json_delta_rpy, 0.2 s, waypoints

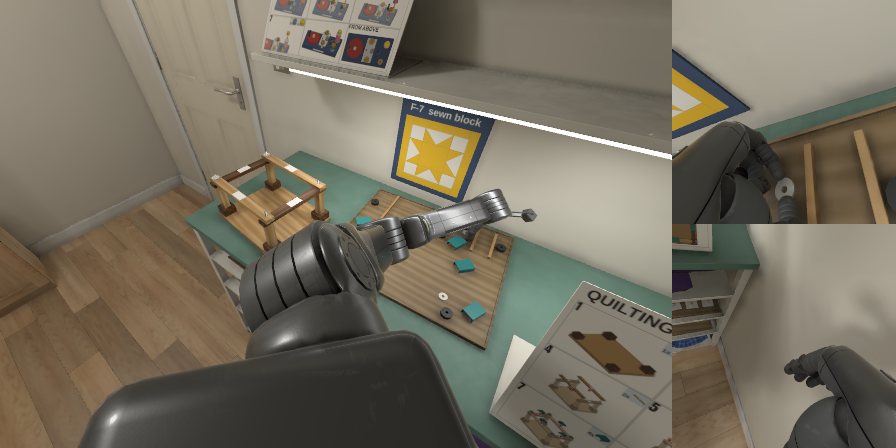R 278 -377 204, -25 4 -97, 95 -16 -26, 96, tips 15 -12 123, 21 106 124, 4 106 125, -13 107 122, -28 104 102. L 518 589 4, 0 0 -100, -38 -93 0, 8, tips 17 -30 107, 18 -62 108, 7 -44 73, -10 -40 65, -21 -40 59. Base. Head 79 44. Camera 8 80 621, 13 71 -69, 98 -19 0

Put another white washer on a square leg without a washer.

{"right": {"position": {"x": 0.1, "y": 0.0, "z": 0.0}, "rotation": {"roll": -0.1, "pitch": 0.0, "yaw": 0.0}}, "left": {"position": {"x": -0.2, "y": -0.1, "z": 0.6}, "rotation": {"roll": -0.1, "pitch": 0.1, "yaw": 0.0}, "grip": 0.00, "thumb": {"thumb_x": 1.0, "thumb_y": -4.0, "thumb_z": -2.0}, "index": {"index_x": 0.1, "index_y": 4.3, "index_z": -1.5}, "middle": {"middle_x": 0.0, "middle_y": 0.0, "middle_z": -3.0}, "ring": {"ring_x": 0.0, "ring_y": 0.0, "ring_z": -3.0}, "little": {"little_x": 1.0, "little_y": 0.0, "little_z": -3.0}}}
